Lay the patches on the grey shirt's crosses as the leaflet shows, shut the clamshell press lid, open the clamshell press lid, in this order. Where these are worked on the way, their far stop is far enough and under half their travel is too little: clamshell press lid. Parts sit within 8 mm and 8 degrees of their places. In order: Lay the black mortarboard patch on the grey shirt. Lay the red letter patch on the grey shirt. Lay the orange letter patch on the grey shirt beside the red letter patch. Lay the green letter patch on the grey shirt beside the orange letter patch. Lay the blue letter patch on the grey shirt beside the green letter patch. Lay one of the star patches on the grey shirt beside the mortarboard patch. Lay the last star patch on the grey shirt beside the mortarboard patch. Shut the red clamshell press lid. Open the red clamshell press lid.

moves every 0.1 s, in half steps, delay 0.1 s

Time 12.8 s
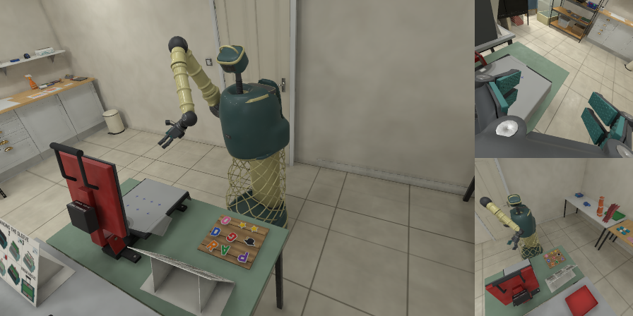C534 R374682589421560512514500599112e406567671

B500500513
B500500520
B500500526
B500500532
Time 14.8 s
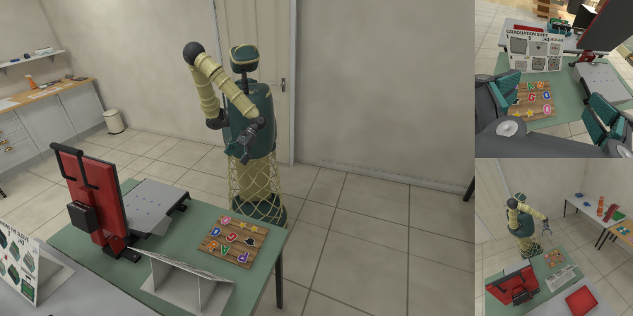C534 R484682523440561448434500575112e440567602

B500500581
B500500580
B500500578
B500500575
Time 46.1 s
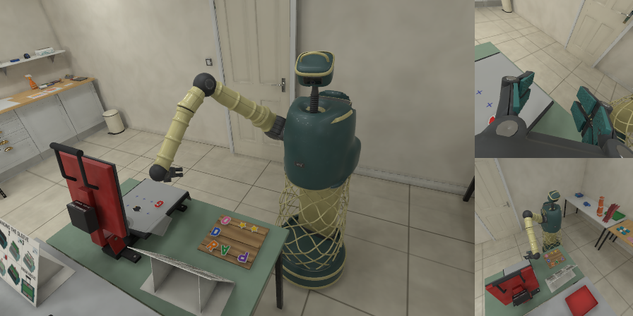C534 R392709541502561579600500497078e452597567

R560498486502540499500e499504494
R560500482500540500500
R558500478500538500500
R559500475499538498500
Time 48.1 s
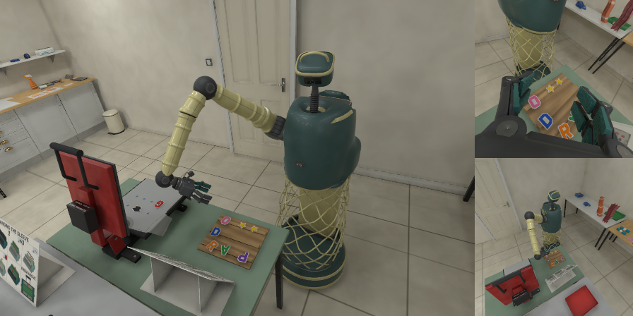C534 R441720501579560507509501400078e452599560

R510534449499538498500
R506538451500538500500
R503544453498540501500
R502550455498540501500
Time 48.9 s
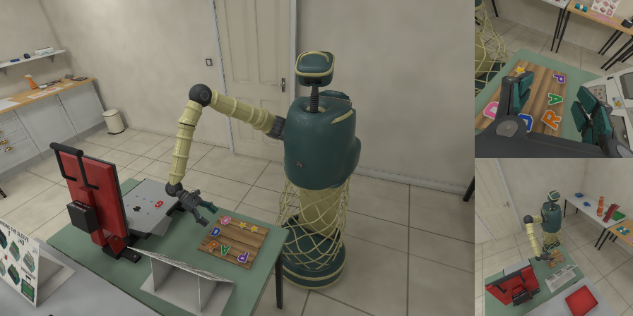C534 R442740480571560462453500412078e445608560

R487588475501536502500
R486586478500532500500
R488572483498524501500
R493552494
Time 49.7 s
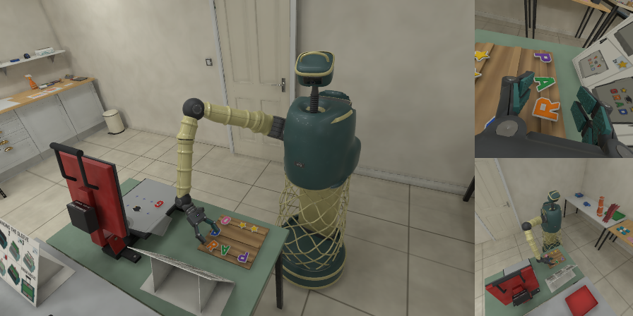C534 R439764474557560444430500429078e433625561

R500506500
R500526500
R500544500500502500500
R498548501
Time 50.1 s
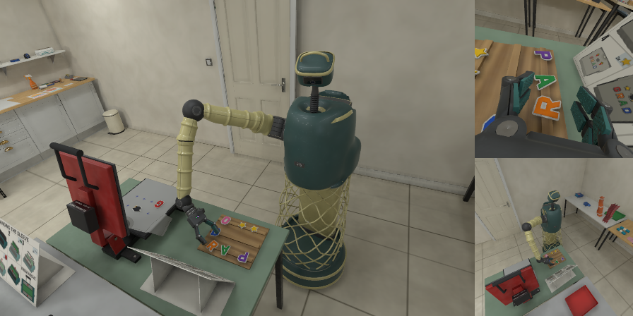C534 R439768474557560444430500429078e432627561

R498540501
R500532500
R502528499
R502516499
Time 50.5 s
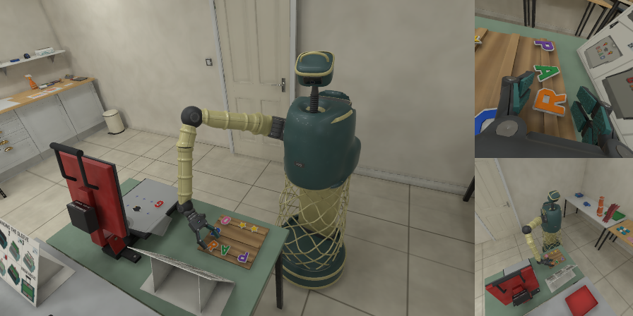C534 R439776474557560444429500429078e429635559

hold
hold
R502498499500502500478
hold
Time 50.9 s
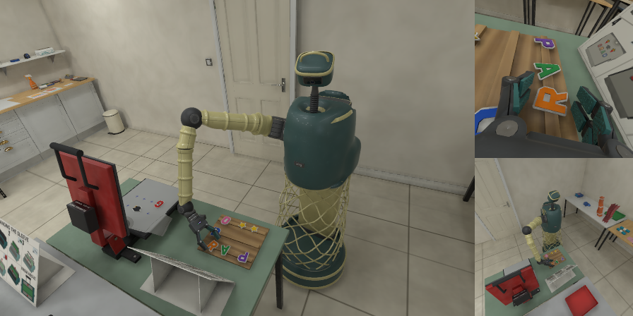C534 R439778474556560443429500429078e429637559

R500500500500500500500
hold
hold
R502500499500500500495
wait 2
R499474498
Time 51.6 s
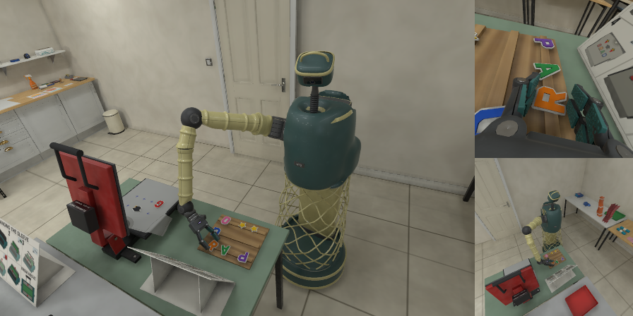C534 R439778474556560443429500430060e428637559

R499446498500498500500
R503420503500488500500e532436494
R508404507500478500500
R504398509500468500500
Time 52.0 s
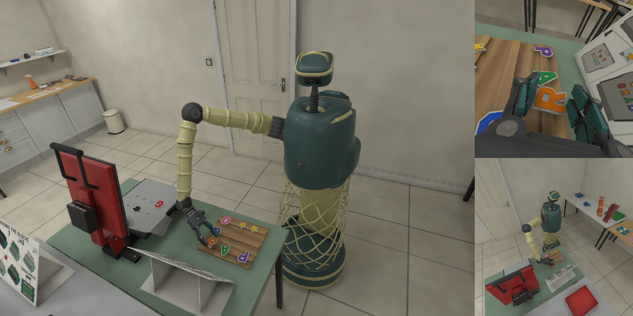C534 R439767474558560445431500427060e432629560

R501402513502462499500
R497416519502462499500
R498428525502462499500
R498438529502460499500
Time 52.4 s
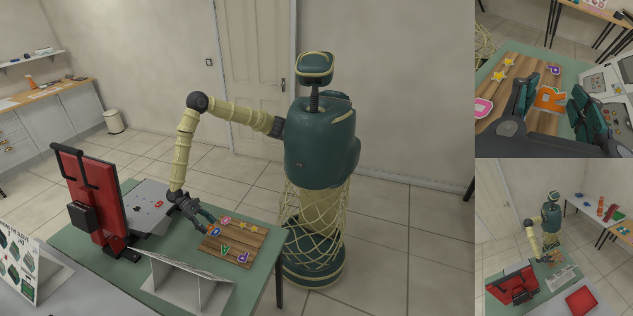C534 R439747477570560461451500413060e441615558

R495448533500460500500
R491456539502460499500
R489460544502460499500
R488466545502460499500
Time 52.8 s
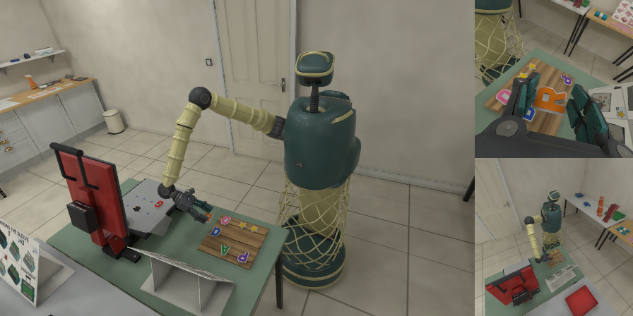C534 R437734485578560483479500402060e445610556

R486468546501462497500
R483472549502462499500
R479474551500460500500
R477474550500460500500
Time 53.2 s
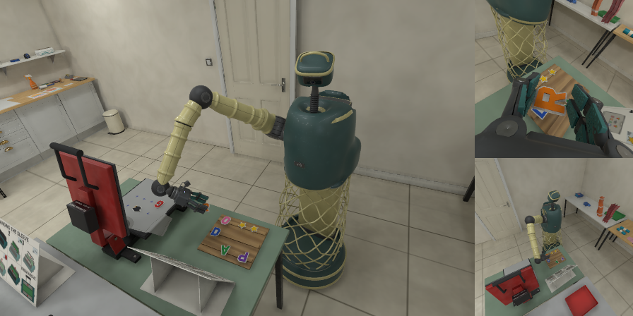C534 R434727495580560506507500400060e446609556

R472476550502460499500
R468480552502460499500
R466484551502462499500
R463484550502462499500
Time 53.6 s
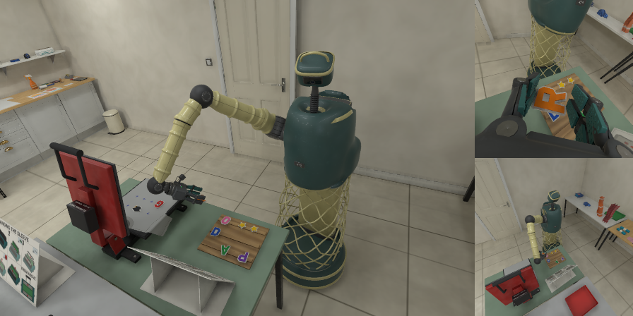C534 R428722506575560529536500407060e447608556

R461484549502460499500
R456484548501460502500
R453486546501460502500
R452488544502460499500
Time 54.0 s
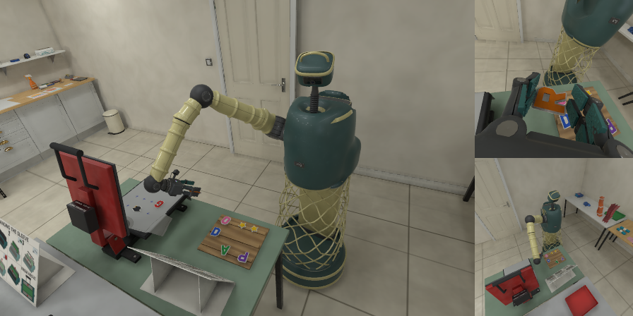C534 R419719517563560549561500421060e447607556

R448490541502462499500
R446492540501462502500
R445492538501460502500
R445492534500460500500
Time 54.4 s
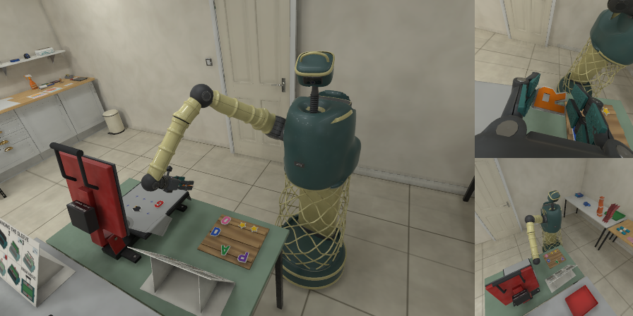C534 R407717526547560565581500441060e447607557

R441494529502460499500
R438496528503460501500
R439496525501460502500
R439496521501462502500e498498510
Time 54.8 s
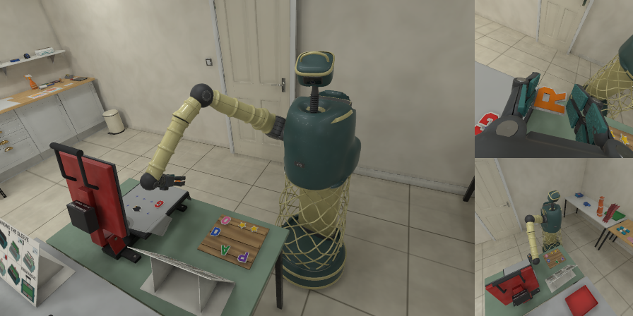C534 R394715533526560576595500468060e447607557

R438498519501462502500
R437500515500460500500
R438502513500460500500
R441502509501460502500
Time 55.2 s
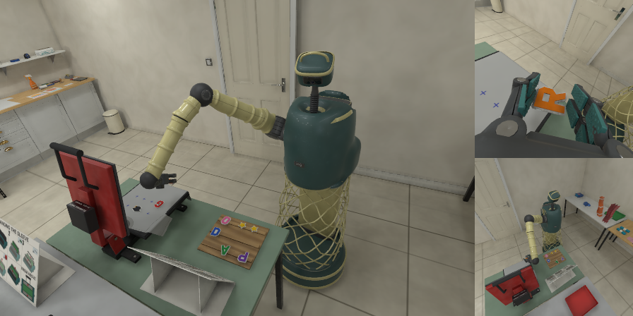C534 R381715538504560580600499496060e447607558

R442502507501460502500
R442504502500460500500e496498515
R443508500500462500500e493498519
R445510499498462501500e496498515
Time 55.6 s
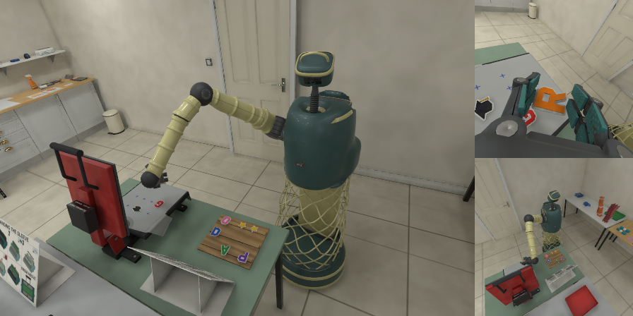C534 R367716539480560578597499525060e446606560

R448512497500460500500e498496514
R454516496501460502500e496498515
R456520496501460502500
R460526494500460500500
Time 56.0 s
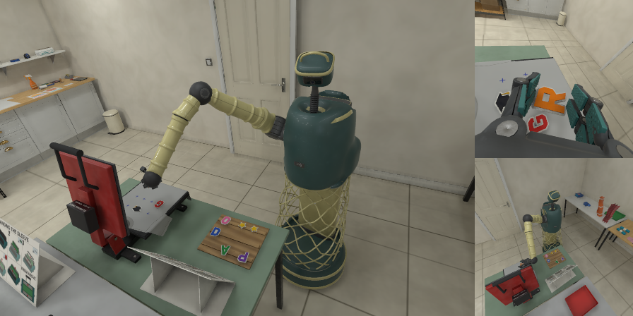C534 R356719539459560569586500551060e445606563

R464532494500460500500
R470542496498460501500e490504518
R478554499498462501500e486510517
R483572501500462500500e484518507
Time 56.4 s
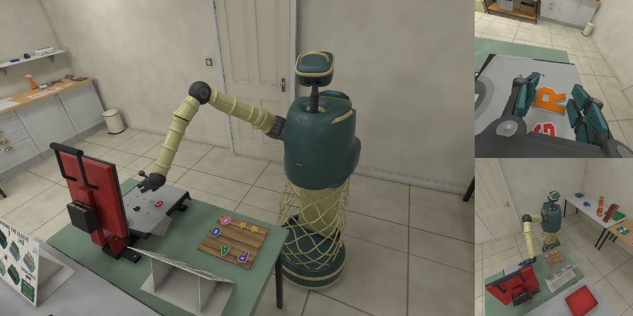C534 R348726537441560554567500574060e444607566

R490586502500464500500e479528498
R499584507500476500500e478534495
R506572513e480534489
R507552510e484528490
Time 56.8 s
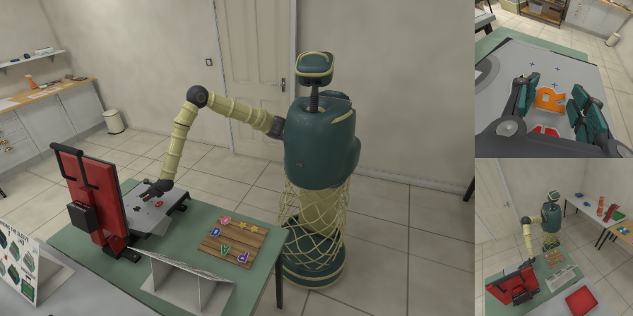C534 R345743538430560539548500588060e440612566

R504534505e489520494
R503516501
hold
hold
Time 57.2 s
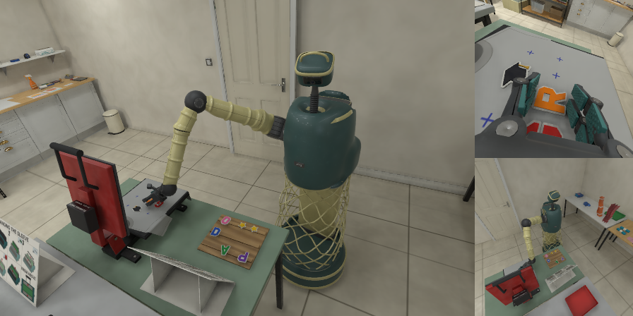C534 R346751540429560538547500588060e437617564

R502500499500500500515
R502500499500500500510
hold
hold
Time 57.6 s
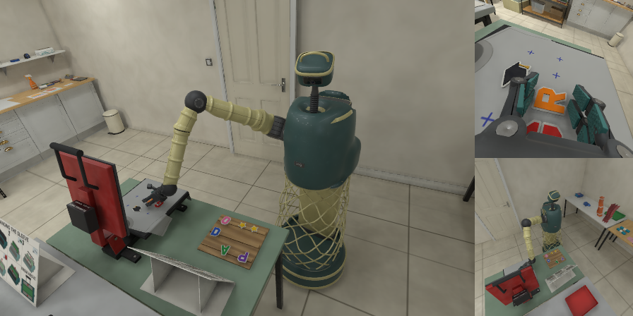C534 R346751540429560538547500588070e437617564

R504486498
R511464495
R529448482
R553446467e532456499
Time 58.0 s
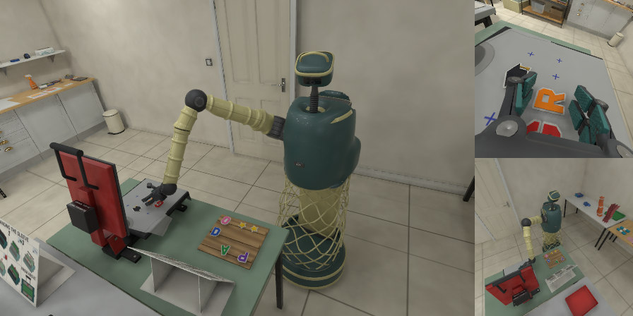C534 R347748539429560538547500588070e439614564

R570458451500498500500e534460489
R577476441500496500500e536468473
R579492436500492500500e534478463
R579502431500490500500e532484459
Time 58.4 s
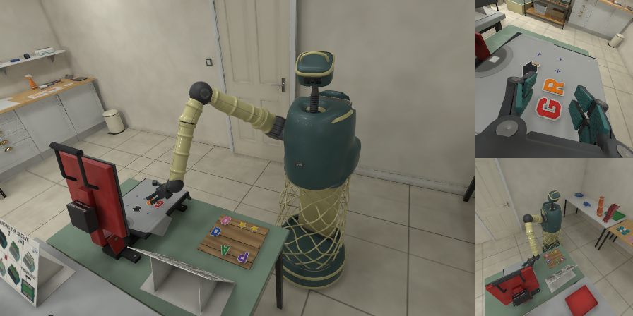C534 R361739530428560536545500589070e447605561

R578506430502488499508e530490456
R575510429501486497500e529494456
R576514430499486498500e528496455
R576516430500486500500e528500455
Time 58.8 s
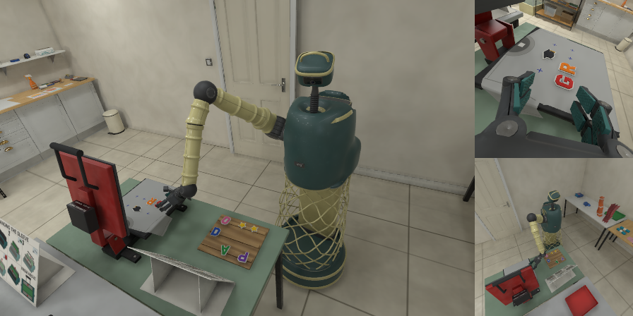C534 R378740514426560530537500593079e454603552

R576516430500488500500e527504453
R577518432499488498500e529506452
R579520436499488498500e530508449
R579524438502490499500e531512447
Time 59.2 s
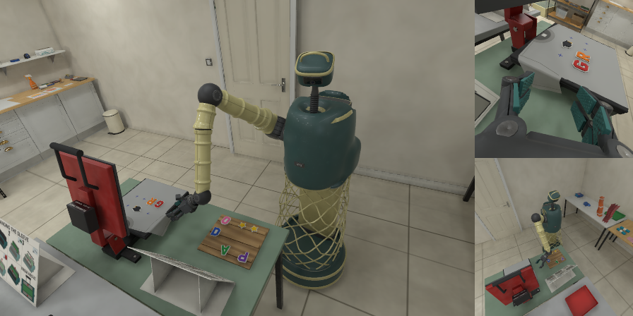C534 R395744499423560522527500596078e460603541

R580524440502492499500e532514444
R581524441502494499500e533516446
R583526445504494498500e534520445
R583528447504494498500e536522444
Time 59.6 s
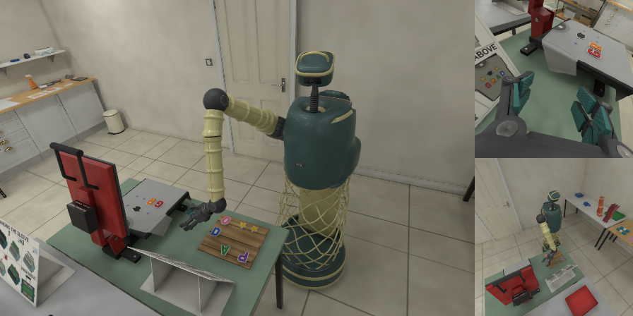C534 R413749486422560518521499598078e467606528

R583528447e537524446
R587530450502500499500e537526446
R588530451504500498500e539528445
R586530452504500498500e540530447
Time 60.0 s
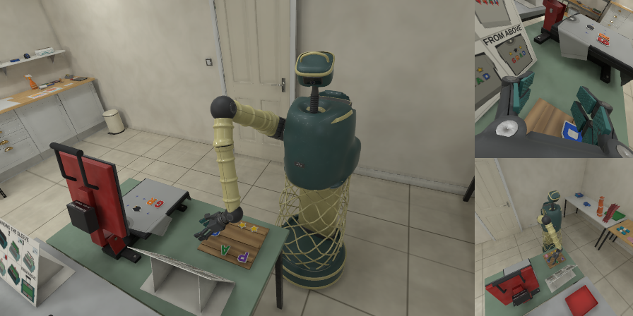C534 R432756474422560517519496598078e476612516

R581530455504500498500e537532450
R574530460505500498500e533532457
R558522469e526526466
R541516479502500499500e520520476
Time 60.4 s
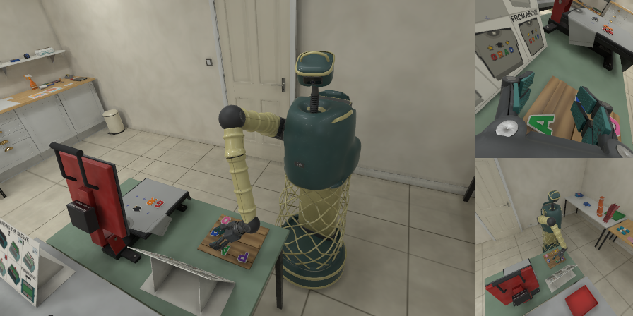C534 R450762464423560519519492598078e485619505

R525508487e512508488
Re505506496
hold
R500500500
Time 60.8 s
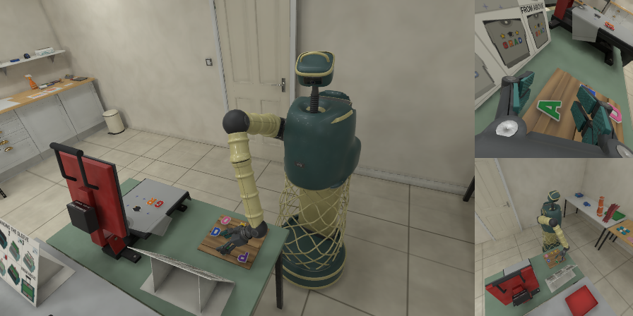C534 R456765461423560520519492598078e488622501

hold
R501512506496500502500
R500534515490500502500
R501546517488500503500e496526486
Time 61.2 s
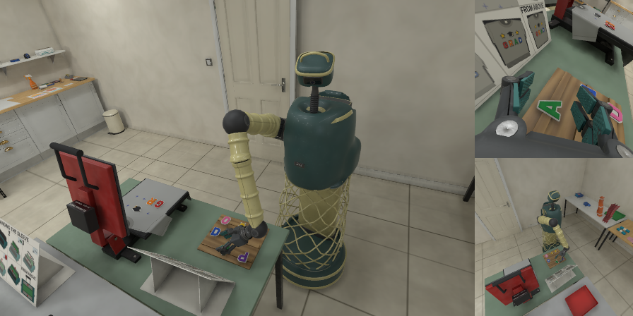C534 R456766462423560519519493598078e488622501

R501542513490500502500e493528485
R501536506e496526486
R502532504e497526488
R501522502
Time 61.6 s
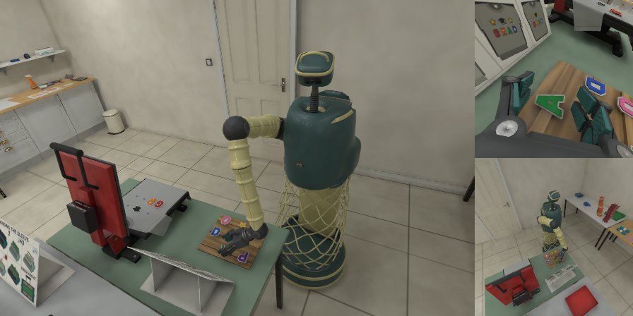C534 R457775465422560515519500598078e487628497

R500510500
hold
hold
R500498500498500501478
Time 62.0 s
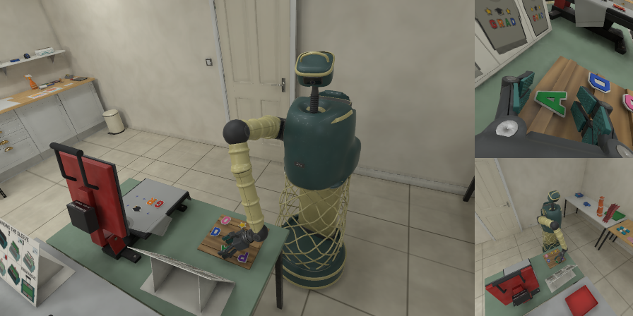C534 R457778465422560516519500598078e487631496

hold
hold
hold
hold
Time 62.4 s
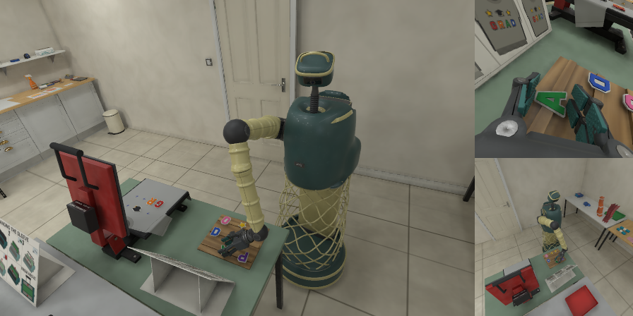C534 R457778465422560515519500598060e487630496

R500500500500500500495
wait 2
R495478502
R484454507
R464438518e480446542
R445434529502502499500e469442553
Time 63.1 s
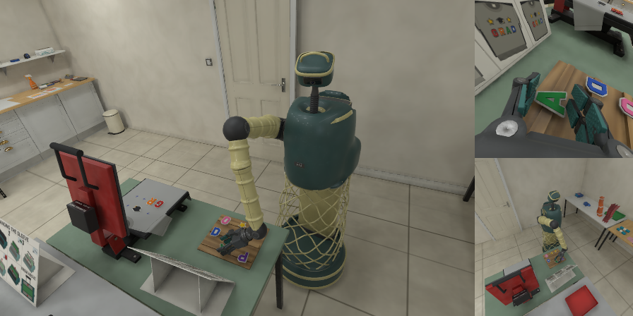C534 R455773465422560515519500598060e487626499

R429438537e466444557
R424444541500502500500e466450557
R423450548500506500500e465458558
R423456553500508500500e465464558
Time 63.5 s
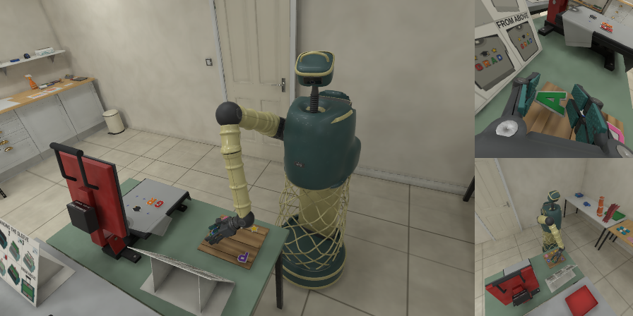C534 R440759473422561516520500598060e480614511

R419460554501508502500e465468558
R419462559501508502500e466472557
R422466560501510502500e465474558
R422468561500512500500e466480555
